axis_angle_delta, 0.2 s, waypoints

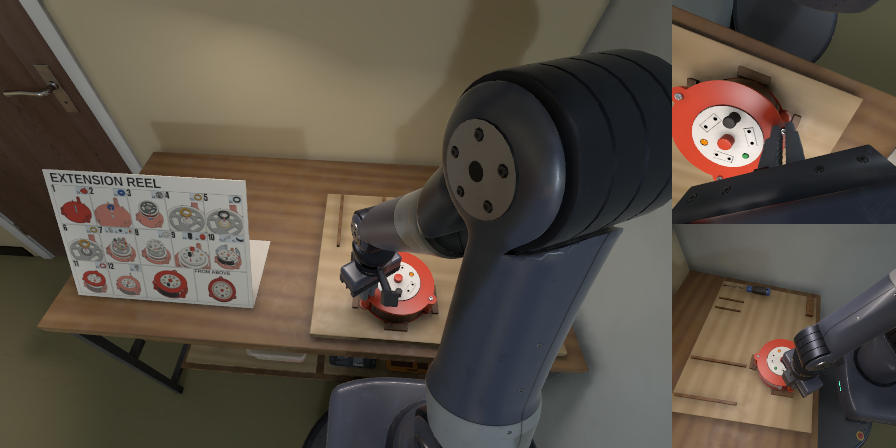R 338 116 881, 0 0 -100, -60 80 0, 8. Base. Camera 16 160 1511, 62 4 -78, 7 -100 0

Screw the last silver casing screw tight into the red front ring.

position: 0.0 0.0 0.0; gripper: 2.3
base: 0.0 0.0 0.0
